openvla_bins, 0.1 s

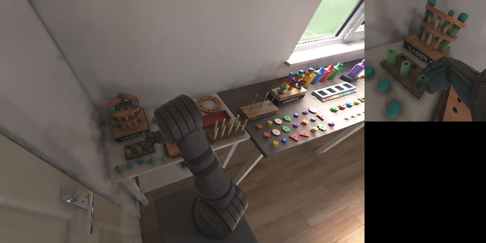R -176 125 791, -33 74 59, -50 -66 56, 15, tips 13 25 104, 20 53 106, 5 53 105. Base. Camera 744, 0 -64 -76

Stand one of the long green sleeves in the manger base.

129 121 122 127 127 127 1 128 128 128 128 128 128 128 128 128 128 128 128
